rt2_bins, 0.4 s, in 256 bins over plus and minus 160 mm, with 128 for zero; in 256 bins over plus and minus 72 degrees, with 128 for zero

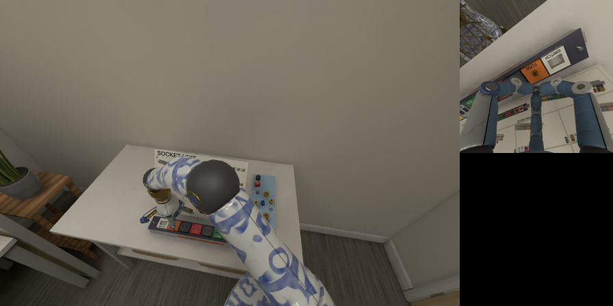R 346 455 98, 0 -2 -100, 88 48 -1, 12, tips 0 -14 133, 12 7 133, -12 7 133. Base. Camera 21 165 812, 72 12 -69, 16 -99 0

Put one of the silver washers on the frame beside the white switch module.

0 118 191 116 128 127 129 255 128 128 128 128 128 128 128 128 128 128 128 128
